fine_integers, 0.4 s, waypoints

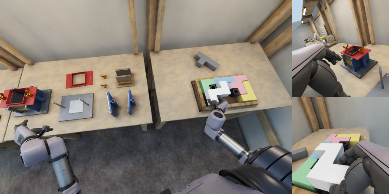R 261 -553 105, 65 -24 -72, -33 -94 2, 43, tips 15 15 124, 23 73 126, 5 73 125, -12 42 56, -28 40 51. L 536 423 233, 45 1 -89, -61 -72 -32, 96, tips 15 12 123, 26 -105 124, 5 -106 125, -16 -106 122, -40 -102 103. Base. Camera 210 -25 877, 32 -16 -93, -45 -89 0
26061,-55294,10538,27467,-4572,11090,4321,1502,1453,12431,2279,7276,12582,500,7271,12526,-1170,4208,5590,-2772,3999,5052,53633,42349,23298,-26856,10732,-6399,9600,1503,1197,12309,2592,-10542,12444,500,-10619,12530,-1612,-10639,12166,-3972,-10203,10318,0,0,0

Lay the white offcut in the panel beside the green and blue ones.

26305,-55544,7921,27471,-4567,11076,2854,1604,2672,12349,2189,6585,12467,500,6694,12390,-1159,4212,5582,-2749,4007,5045,53614,42351,23291,-26859,10735,-6398,9600,1500,1195,12310,2592,-10540,12445,500,-10616,12531,-1612,-10640,12165,-3972,-10202,10319,0,1,0
